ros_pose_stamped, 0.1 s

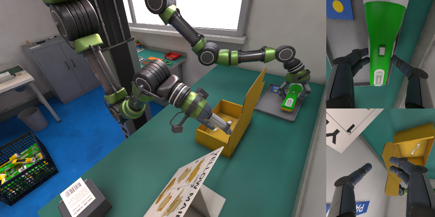R 626 -161 258, 45 46 -77, -88 35 -31, 40, tips 0 -29 145, 12 28 146, -12 28 146. L 752 426 54, 13 3 -99, 99 -1 13, 44, tips 0 30 144, 12 -31 147, -12 -31 147. Base. Camera 745 -477 602, -57 52 -63, 74 66 -12
right_pose: {position: {x: 0.6256, y: -0.1613, z: 0.2582}, orientation: {x: -0.568, y: 0.749, z: 0.048, w: 0.337}}
right_gripper: {position: 0.0399}
right_thumb: {thumb_x: 0.0000, thumb_y: -0.0289, thumb_z: 0.1451}
right_index: {index_x: 0.0115, index_y: 0.0282, index_z: 0.1463}
right_middle: {middle_x: -0.0115, middle_y: 0.0281, middle_z: 0.1464}
left_pose: {position: {x: 0.7524, y: 0.4259, z: 0.0542}, orientation: {x: 0.709, y: 0.702, z: 0.056, w: 0.037}}
left_gripper: {position: 0.0439}
left_thumb: {thumb_x: 0.0000, thumb_y: 0.0299, thumb_z: 0.1443}
left_index: {index_x: 0.0115, index_y: -0.0312, index_z: 0.1468}
left_middle: {middle_x: -0.0115, middle_y: -0.0309, middle_z: 0.1468}
base: {forward: 0.0000, left: 0.0000, turn_left: 0.000}

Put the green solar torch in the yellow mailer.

right_pose: {position: {x: 0.6253, y: -0.1616, z: 0.2583}, orientation: {x: -0.568, y: 0.749, z: 0.049, w: 0.337}}
right_thumb: {thumb_x: 0.0000, thumb_y: -0.0283, thumb_z: 0.1453}
right_index: {index_x: 0.0115, index_y: 0.0283, index_z: 0.1463}
right_middle: {middle_x: -0.0115, middle_y: 0.0291, middle_z: 0.1461}
left_pose: {position: {x: 0.7438, y: 0.4203, z: 0.0680}, orientation: {x: 0.789, y: 0.609, z: 0.076, w: -0.030}}
left_gripper: {position: 0.0289}
left_thumb: {thumb_x: 0.0000, thumb_y: 0.0062, thumb_z: 0.1358}
left_index: {index_x: 0.0115, index_y: -0.0084, index_z: 0.1399}
left_middle: {middle_x: -0.0115, middle_y: -0.0088, middle_z: 0.1408}
